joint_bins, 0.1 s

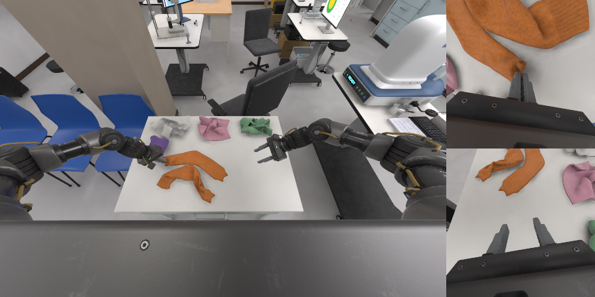R joints 57 46 -85 90 -43 15 22, 482 -178 908, -3 72 -69, 96 21 17, 50. L joints 54 53 -86 93 -46 -14 -37, 491 321 844, 20 -28 -94, -39 86 -34, 3. Torso joints 871. Base. Camera 119 0 1553, 53 0 -85, 0 -100 0

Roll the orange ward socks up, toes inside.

128 129 128 135 128 119 131 117 126 128 127 123 133 131 118 5 128 128 128 128
